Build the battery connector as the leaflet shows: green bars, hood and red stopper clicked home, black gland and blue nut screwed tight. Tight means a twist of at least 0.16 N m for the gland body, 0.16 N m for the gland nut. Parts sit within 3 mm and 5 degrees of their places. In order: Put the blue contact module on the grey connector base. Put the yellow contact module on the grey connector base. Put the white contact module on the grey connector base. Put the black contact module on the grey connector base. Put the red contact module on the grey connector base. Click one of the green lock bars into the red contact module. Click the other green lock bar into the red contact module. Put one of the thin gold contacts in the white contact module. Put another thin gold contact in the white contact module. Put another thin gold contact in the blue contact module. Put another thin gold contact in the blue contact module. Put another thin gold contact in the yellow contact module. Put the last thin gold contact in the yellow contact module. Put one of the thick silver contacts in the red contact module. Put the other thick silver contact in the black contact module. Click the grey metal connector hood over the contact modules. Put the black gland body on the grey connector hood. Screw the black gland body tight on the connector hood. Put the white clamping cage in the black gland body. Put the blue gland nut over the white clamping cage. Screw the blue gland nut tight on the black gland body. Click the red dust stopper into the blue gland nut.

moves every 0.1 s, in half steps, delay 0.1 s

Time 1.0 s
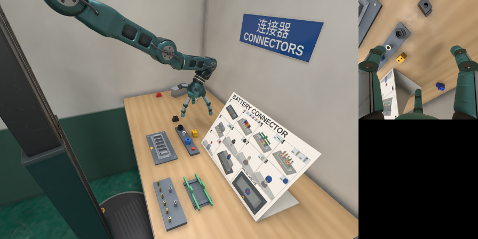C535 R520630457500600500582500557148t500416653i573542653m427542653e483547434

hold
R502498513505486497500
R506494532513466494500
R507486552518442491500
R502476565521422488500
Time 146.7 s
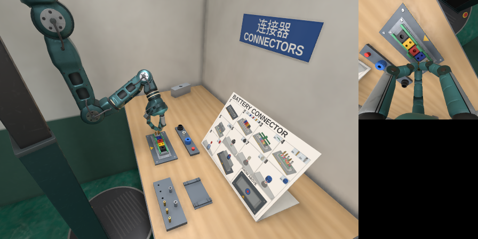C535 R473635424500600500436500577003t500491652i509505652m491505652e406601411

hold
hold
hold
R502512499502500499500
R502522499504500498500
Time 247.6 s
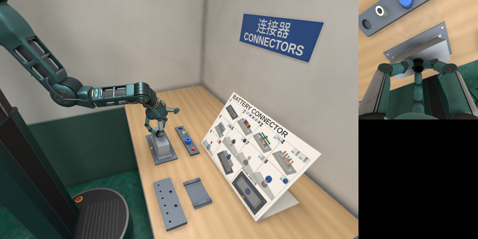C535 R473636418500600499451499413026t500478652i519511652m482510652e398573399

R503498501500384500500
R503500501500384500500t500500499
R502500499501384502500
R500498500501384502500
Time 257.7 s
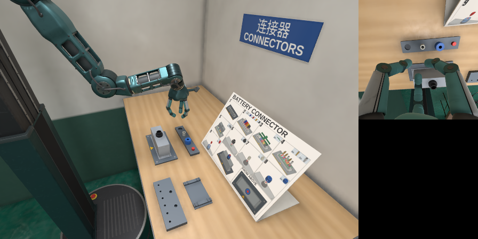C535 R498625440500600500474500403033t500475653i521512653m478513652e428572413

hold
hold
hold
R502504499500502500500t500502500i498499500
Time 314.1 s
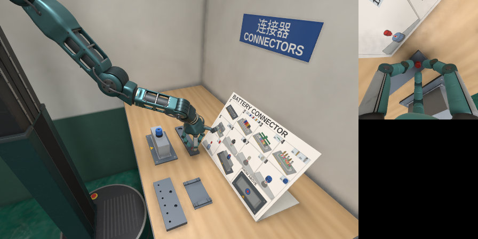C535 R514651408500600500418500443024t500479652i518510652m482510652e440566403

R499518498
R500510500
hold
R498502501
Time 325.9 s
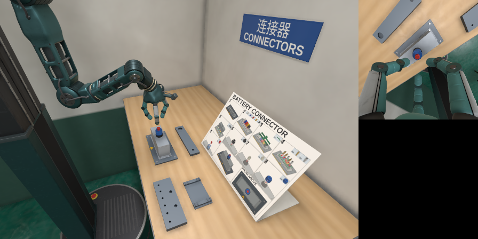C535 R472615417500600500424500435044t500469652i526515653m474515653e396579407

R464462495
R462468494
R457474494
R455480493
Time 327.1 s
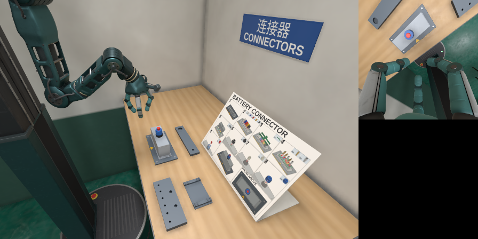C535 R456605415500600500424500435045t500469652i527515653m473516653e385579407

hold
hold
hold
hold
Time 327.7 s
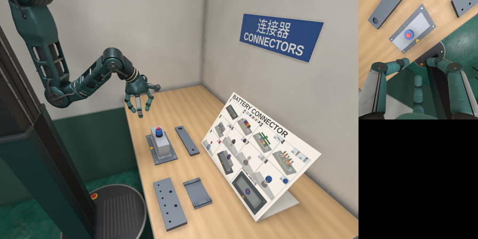C535 R456605415500600500424500435045t500469652i527515653m473516653e385579407

done
